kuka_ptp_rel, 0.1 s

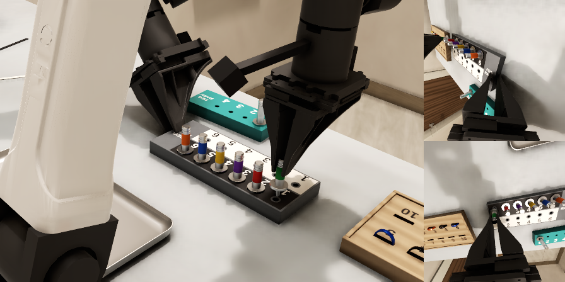R joints -3 17 98 67 90 -3, 352 -318 64, -3 0 -100, -1 100 0, 9. L joints 41 45 79 26 58 51, 376 -132 22, -2 -69 -73, -3 73 -69, 15. Camera -74 -570 373, 67 55 -51, 66 -75 6

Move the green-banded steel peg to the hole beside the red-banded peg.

R: PTP_REL {A1 -0.02, A2 1.32, A3 -2.52, A4 1.11, A5 0.00, A6 -0.01}
R: GRIP(8.8)
L: GRIP(13.4)
